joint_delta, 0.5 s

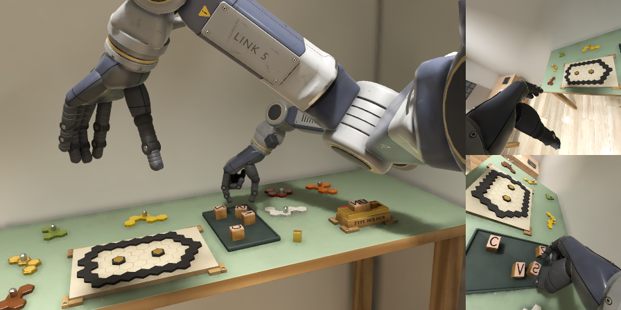R joints 34 58 -36 39 56 -64 -46, 668 -347 921, 0 0 -100, 88 47 0, 25, tips 15 19 124, 15 75 126, 6 44 74, -10 41 66, -22 39 59. L joints -51 78 54 101 -58 -98 -34, 525 138 1181, 0 0 -100, -100 0 0, 96, tips 15 12 123, 21 -106 124, 4 -106 125, -13 -107 122, -28 -104 102. Torso joints 658. Base. Camera 111 488 1322, 54 -79 -27, -83 -55 -5

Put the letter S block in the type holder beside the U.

R490489506469504529474493t500505500i500494500m501499500r500500500l501500500 L501500500499500500500500 B500500500
